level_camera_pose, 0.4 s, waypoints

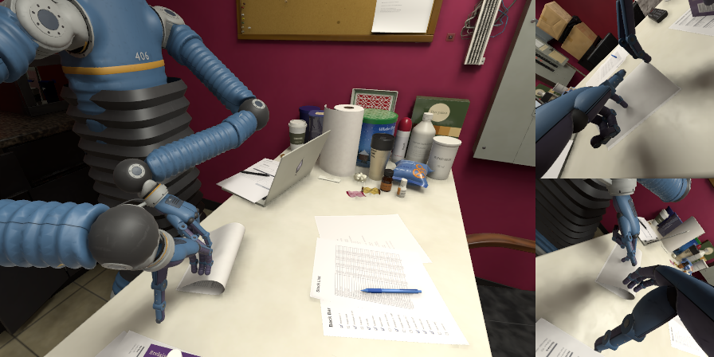R -184 460 383, -2 100 -4, 33 5 94, 110, tips 15 -17 142, 23 107 142, 6 108 142, -11 109 137. L -222 508 570, 9 100 -1, -99 9 13, 0, tips 74 -115 83, 23 -100 142, 5 -26 77, -8 -23 72. Camera 539, 0 47 88, 100 1 0
R454615346498600496533505594110t500500500i500500500m500500500r500500500 L445627393509600499401509513000t500500500i500500500m500500500r500500500

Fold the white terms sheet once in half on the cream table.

R466615357500600501515499599110m500499500 L444633393510599499401510513000r501501501
